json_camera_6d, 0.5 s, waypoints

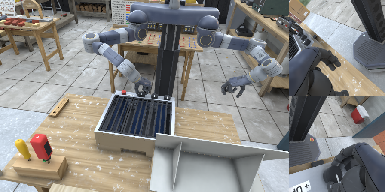R -14 -16 1066, -5 79 61, 83 -31 47, 31, tips 15 23 124, 24 69 125, 5 69 125, -10 43 56, -22 42 51. L 489 -12 1014, -4 79 61, 88 32 -36, 52, tips 15 -13 124, 24 -81 125, 6 -80 125, -10 -40 66, -21 -39 60. Base. Camera 761, 4 -79 -61
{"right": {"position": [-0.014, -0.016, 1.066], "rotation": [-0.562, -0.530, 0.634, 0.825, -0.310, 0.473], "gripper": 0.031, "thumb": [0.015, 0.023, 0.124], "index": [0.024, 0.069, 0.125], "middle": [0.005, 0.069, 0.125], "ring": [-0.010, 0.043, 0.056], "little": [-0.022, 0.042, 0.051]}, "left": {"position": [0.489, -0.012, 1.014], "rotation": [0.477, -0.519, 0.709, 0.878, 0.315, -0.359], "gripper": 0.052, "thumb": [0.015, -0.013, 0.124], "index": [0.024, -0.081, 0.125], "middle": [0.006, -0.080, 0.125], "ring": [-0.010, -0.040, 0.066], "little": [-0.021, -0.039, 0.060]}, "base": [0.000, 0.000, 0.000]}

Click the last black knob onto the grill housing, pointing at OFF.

{"right": {"position": [-0.015, -0.005, 1.075], "rotation": [-0.561, -0.529, 0.637, 0.826, -0.307, 0.473], "gripper": 0.016, "thumb": [0.019, 0.059, 0.110], "index": [0.021, 0.049, 0.119], "middle": [0.005, 0.050, 0.118], "ring": [-0.011, 0.043, 0.056], "little": [-0.021, 0.042, 0.051]}, "left": {"position": [0.490, -0.012, 1.015], "rotation": [0.476, -0.519, 0.710, 0.878, 0.315, -0.359], "gripper": 0.052, "thumb": [0.015, -0.013, 0.124], "index": [0.023, -0.081, 0.125], "middle": [0.006, -0.080, 0.125], "ring": [-0.010, -0.040, 0.066], "little": [-0.021, -0.039, 0.060]}, "base": [0.000, 0.000, 0.000]}
